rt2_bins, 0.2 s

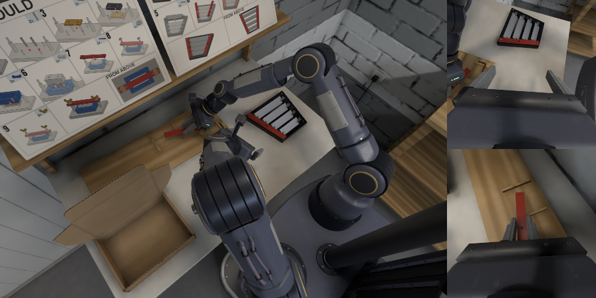R 631 0 872, 32 62 -72, 89 -45 1, 21. L 399 -73 978, 9 -70 -71, -99 -12 0, 110. Base. Camera 146 322 1755, 32 -36 -88, -70 -71 4

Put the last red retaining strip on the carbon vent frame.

0 112 95 128 129 129 98 255 128 128 128 128 128 128 0 128 128 128
